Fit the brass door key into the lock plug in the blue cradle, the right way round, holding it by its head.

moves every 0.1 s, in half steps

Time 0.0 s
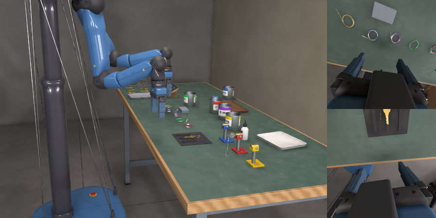C516 R492614634500600500536500407094e423580666 L499614740500600500536500407094e423567759

hold
B501499497
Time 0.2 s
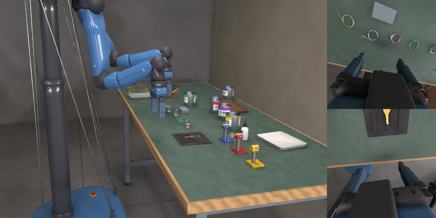C516 R492614634500600500536500407094e423580666 L499614740500600500536500407094e423567759

B502495489
B504490479
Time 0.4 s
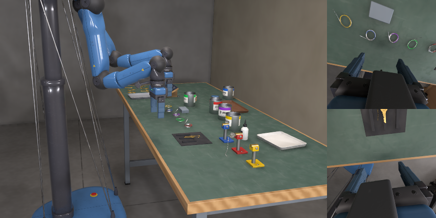C516 R491614631500600500534500406094e423580665 L501614736500600500534500406094e424567758

B506485469
B508481459
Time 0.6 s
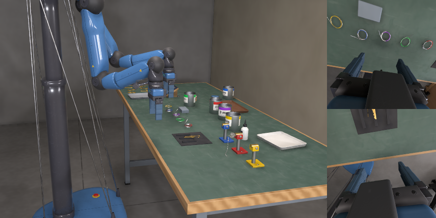C516 R489614622500600500528500404094e423580661 L504614727500600500529500404094e428567753

B510477449
B511473442
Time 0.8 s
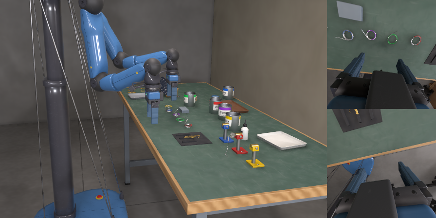C516 R486614608500600500520500402094e423580653 L509614712500600500521500402094e435567745

B512469435
B513467430
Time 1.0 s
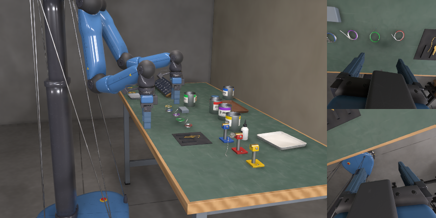C516 R479614592500600500510500401094e421580644 L514614693500600500510500401094e442567734

B514466425
B514464422
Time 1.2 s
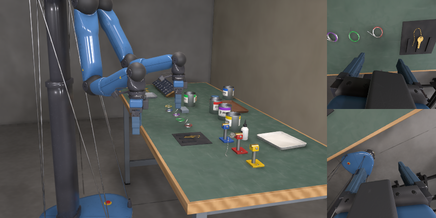C516 R470614575500600500499500400094e419580633 L516614670500600500499500400094e450567721

B514463421
B514464422
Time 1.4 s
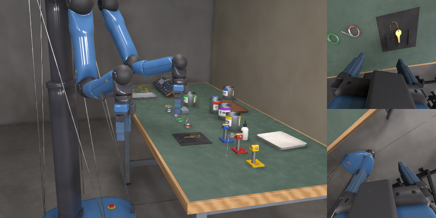C516 R459614558500600500486500401094e415580622 L516614647500600500487500401094e456567705

B513465424
B513466428
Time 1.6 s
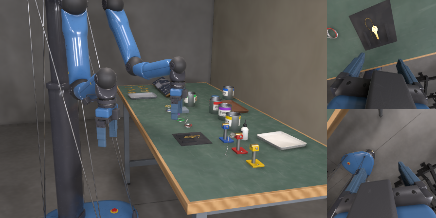C516 R446614543500600500475500403094e409580612 L513614625500600500475500403094e460567690

B512468432
B511472438
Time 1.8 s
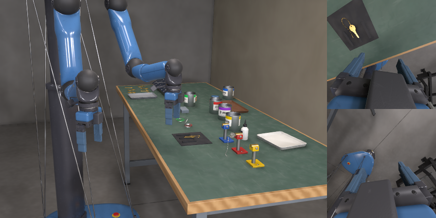C516 R433614532500600500465500406094e404580603 L508614607500600500466500406094e463567675

B510475445
B509479454
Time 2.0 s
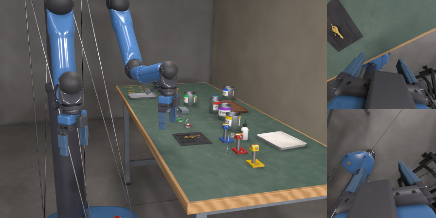C516 R422614524500600500458500409094e398580597 L503614592500600500458500409094e463567663

B507483463
B506488473
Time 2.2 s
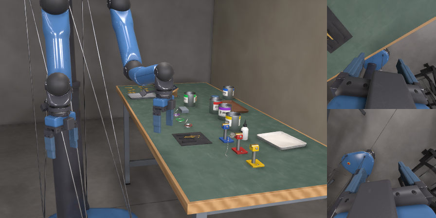C516 R415614519500600500453500412094e394580593 L499614583500600500453500412094e463567655

B504493484
hold
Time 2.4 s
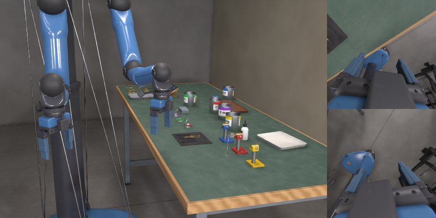C516 R412614517500600500452500412094e392580591 L497614580500600500452500412094e463567652

hold
hold
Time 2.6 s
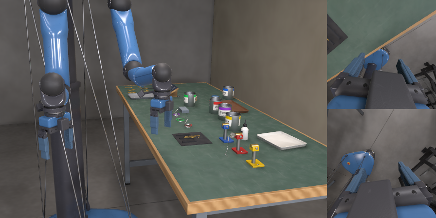C516 R412614518500600500452500412094e392580591 L498614580500600500452500412094e463567651

R500498502
hold
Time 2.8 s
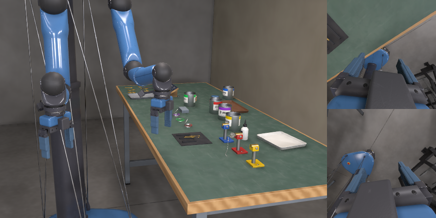C516 R412614518500600500452500412094e392580591 L498614581500600500452500412094e463567652

hold
hold
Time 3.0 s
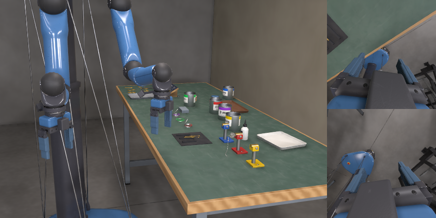C516 R412614518500600500452500412094e392580591 L498614580500600500452500412094e463567652

hold
hold
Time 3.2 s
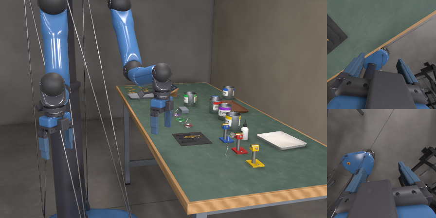C516 R412614518500600500452500412094e392580591 L498614580500600500452500412094e463567652

L505500508500508500496
L509502515500516502491
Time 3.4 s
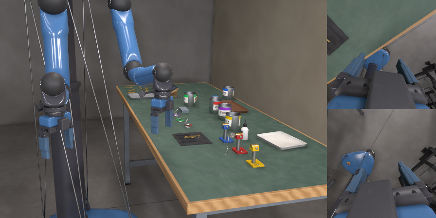C516 R412614518500600500452500412094e392580591 L498614581500600500448500414094e463567652

L514506523498526502500
L522506532498534502487
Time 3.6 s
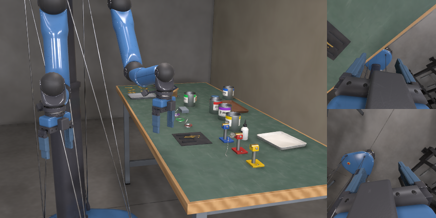C516 R412614518500600500452500412094e392580591 L500615584499600499439499421081e463568654

L527508542498542502500
L532508551498550502495
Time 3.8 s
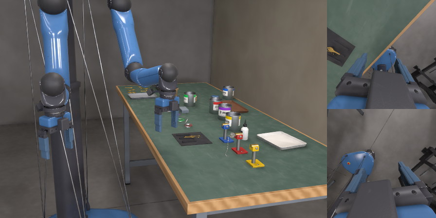C516 R412614518500600500452500412094e392580591 L503616589498600498426498432076e464569657

L534508555498552504500
L536508555496550504496
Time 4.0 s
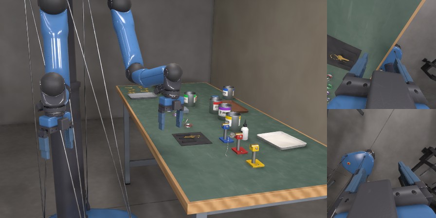C516 R412614518500600500452500412094e392580591 L507617595496600498415495448072e465571660

L536508555496550502500
L536508555496550500495
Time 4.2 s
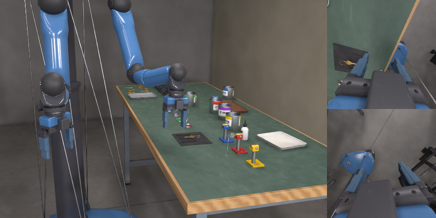C516 R412614518500600500452500412094e392580591 L511618601495600497406494465067e465572664

L536508555498550502500
L536506555498550502496
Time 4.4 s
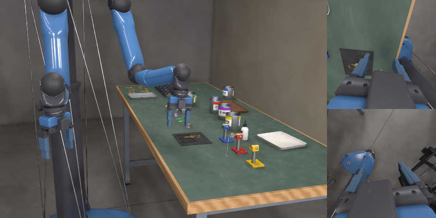C516 R412614518500600500452500412094e392580591 L515618607494600497402493484063e466573667

L536508555496550502500
L534508555496550500495
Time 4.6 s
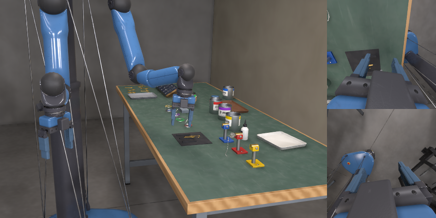C516 R412614518500600500452500412094e392580591 L519620613492600496400492503058e467573670

L534506553496548500500
L534508553496548502495
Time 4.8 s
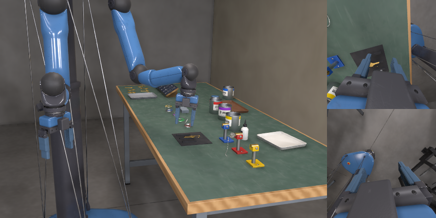C516 R412614518500600500452500412094e392580591 L523620619491600496403493521053e468574672

L532510551496550502500
L529510546496552500496
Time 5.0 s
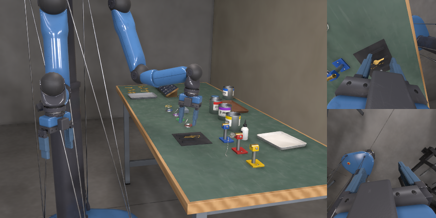C516 R412614518500600500452500412094e392580591 L527621625490599496409492540049e469574674

L527510542494552500500
L525510540494552500495
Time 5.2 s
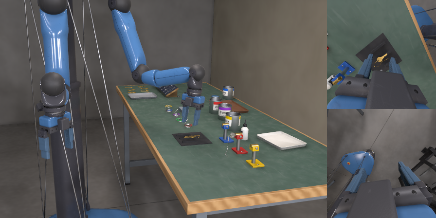C516 R412614518500600500452500412094e392580591 L529623629489599495418494557044e470574676

L523510536494552500500
L520510532494552502496
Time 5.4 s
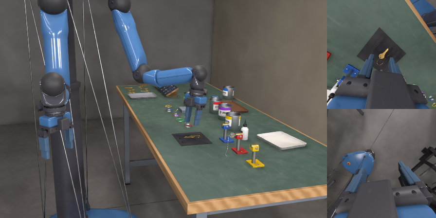C516 R412614518500600500452500412094e392580591 L532624633488599495431495573040e471574677

L516512525494552502500
L512514521494552500500
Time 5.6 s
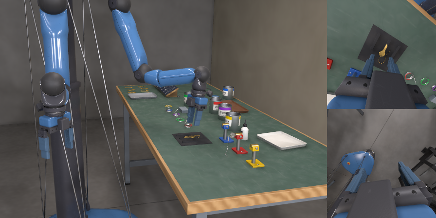C516 R412614518500600500452500412094e392580591 L533625635486599495443496582040e472574678

L509512515494546500500
L503508508496536500500
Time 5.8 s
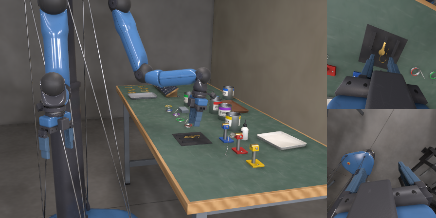C516 R412614518500600500452500412094e392580591 L534627637485599496462498592040e473573678

L502506504496526500500
L500504502498518500500
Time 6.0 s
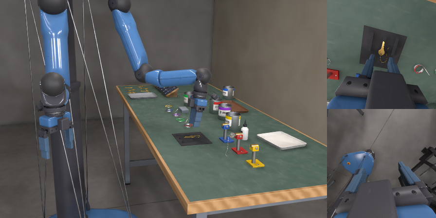C516 R412614518500600500452500412094e392580591 L534627637485599496470500595040e473573678

L500502500
L500500498500502500500
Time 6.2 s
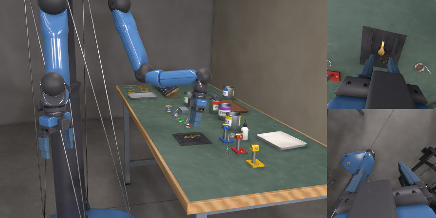C516 R412614518500600500452500412094e392580591 L534627637485599496472500596040e473573678

hold
hold
L498512502
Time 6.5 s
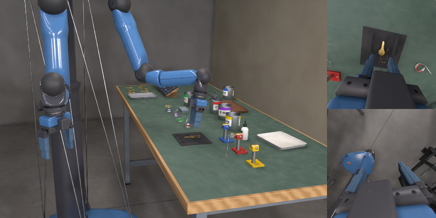C516 R412614518500600500452500412094e392580591 L534627637485599496472500596040e473573678

L498528502498502500500
L498538502
